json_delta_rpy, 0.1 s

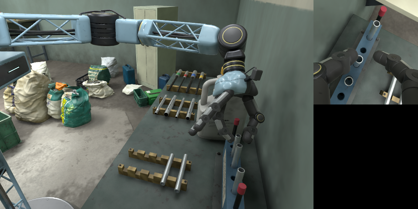R 884 -50 1036, -2 -69 -72, -99 -11 13, 25, tips 0 -26 176, 30 123 158, 0 23 178, -30 118 163. Camera 677 -473 1364, -3 87 -49, 100 3 0

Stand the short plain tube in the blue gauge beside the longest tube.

{"arm": {"position": {"x": -4.6, "y": 1.9, "z": 3.8}, "rotation": {"roll": -1.6, "pitch": 3.0, "yaw": 1.9}, "ring": {"ring_x": 0.0, "ring_y": 2.9, "ring_z": -2.3}}}
